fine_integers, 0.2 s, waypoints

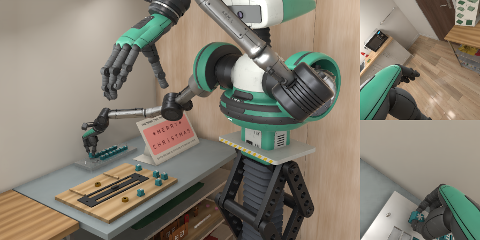R 333 -779 53, 0 0 -100, 34 -94 0, 5, tips 15 32 124, 16 59 126, 7 45 63, -10 43 56, -22 42 51. L 562 248 575, 0 0 -100, -100 0 0, 96, tips 15 12 123, 21 -106 124, 4 -106 125, -13 -107 122, -28 -104 102. Base. Camera 875 902 728, -51 -81 -29, -84 54 -3
33301,-77918,5309,-30917,-5404,-29,492,1506,3215,12399,1585,5948,12567,664,4466,6272,-1039,4337,5562,-2182,4163,5095,56157,24801,57472,22201,-22181,10,9600,1508,1202,12308,2107,-10566,12423,399,-10620,12530,-1252,-10690,12154,-2812,-10440,10220,0,0,0

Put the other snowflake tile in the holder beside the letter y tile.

33165,-78309,4572,-30984,-4981,-39,0,1685,4845,11887,1854,4227,11872,657,4414,6295,-1017,4287,5569,-2139,4157,5098,56177,24808,57460,22200,-22181,9,9600,1507,1202,12308,2107,-10566,12423,399,-10620,12530,-1252,-10690,12154,-2812,-10440,10220,-1,-2,-3
